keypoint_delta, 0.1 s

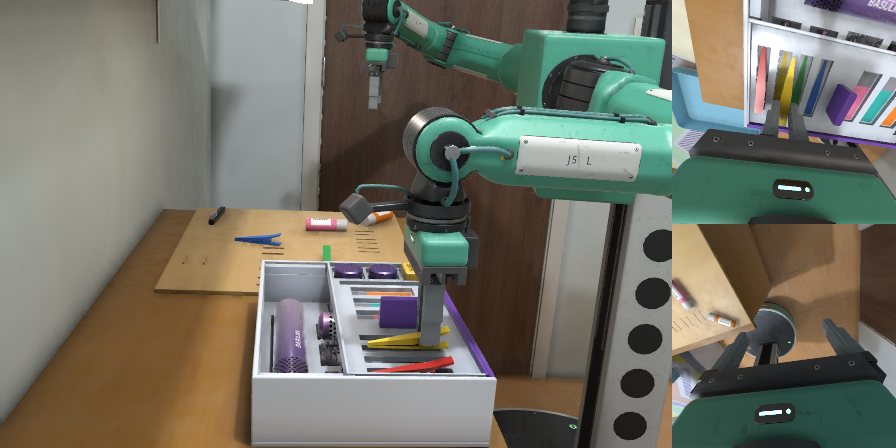R 101 206 1761, 0 100 0, 12 0 99, 110. L 118 340 767, 1 100 -1, -7 1 100, 13. Base. Camera 448, 1 28 96, 100 -5 0

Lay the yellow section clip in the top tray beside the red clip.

R500500500500500500500500500 L490504490518499496517499505 B500500500
